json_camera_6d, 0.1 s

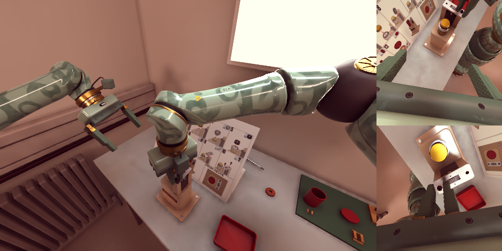R -35 146 395, 0 81 59, 83 -33 45, 15. L -195 28 440, 61 74 28, -32 56 -76, 110. Base. Camera 543, 0 -81 -59
{"right": {"position": [-0.035, 0.146, 0.395], "rotation": [-0.560, -0.491, 0.668, 0.829, -0.329, 0.453], "gripper": 0.015}, "left": {"position": [-0.195, 0.028, 0.440], "rotation": [0.719, -0.381, -0.582, -0.325, 0.556, -0.765], "gripper": 0.110}, "base": [0.000, 0.000, 0.000]}

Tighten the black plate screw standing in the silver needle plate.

{"right": {"position": [-0.035, 0.146, 0.396], "rotation": [-0.560, -0.493, 0.666, 0.829, -0.330, 0.452], "gripper": 0.015}, "left": {"position": [-0.195, 0.028, 0.440], "rotation": [0.719, -0.380, -0.582, -0.325, 0.556, -0.765], "gripper": 0.110}, "base": [0.000, 0.000, 0.001]}
